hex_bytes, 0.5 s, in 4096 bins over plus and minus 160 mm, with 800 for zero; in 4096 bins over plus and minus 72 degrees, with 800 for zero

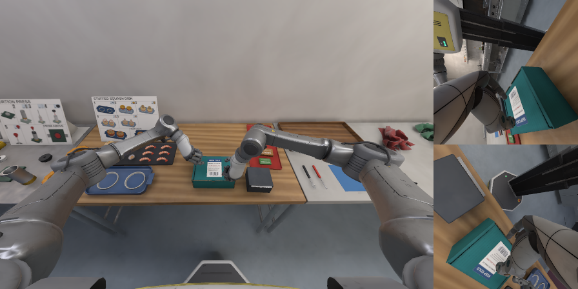R 49 572 398, -42 67 62, -7 65 -76, 38, tips 13 19 134, 16 98 134, 7 47 80, -11 43 72. L -82 579 463, 66 72 21, -27 -3 96, 28, tips 14 -20 134, 16 -81 136, 7 -47 80, -11 -44 72. Base. Head 0 46. Camera 1623, 0 72 69, 100 0 0

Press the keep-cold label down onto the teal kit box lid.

B6C6A739D8098008F1B158008008008027C17FE8008008008008008009CE7E72506F77AF6E2B40800800800800800800800800800800800800800800800800800
